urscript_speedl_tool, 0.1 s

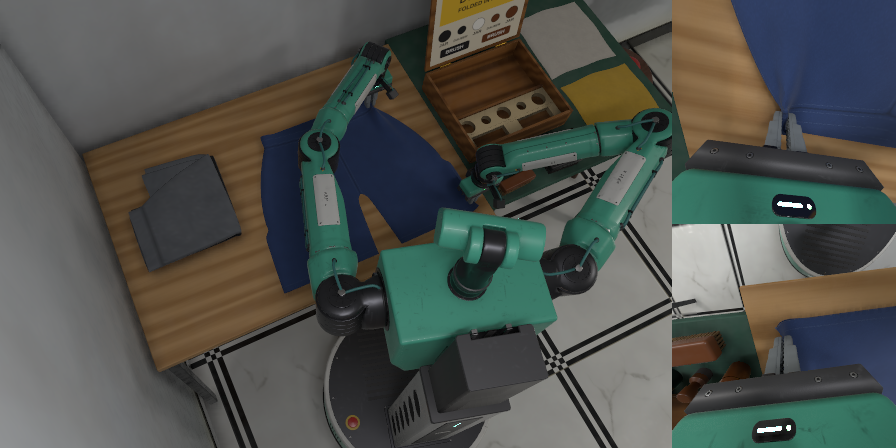R 428 1525 770, 0 100 0, -87 0 -49, 2. L 145 1532 1100, 1 100 0, -90 1 -43, 8. Base. Camera 1559, 2 91 41, 100 -3 0

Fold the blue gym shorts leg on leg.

speedl(in_tool([-0.006, 0.039, -0.096, -0.01, 0.00, 0.02]), a=5) # right
rq_move(250) # right
speedl(in_tool([-0.002, 0.014, -0.054, 0.00, 0.00, 0.00]), a=5) # left
rq_move(244) # left
set_base([0.000, 0.000, 0.00])
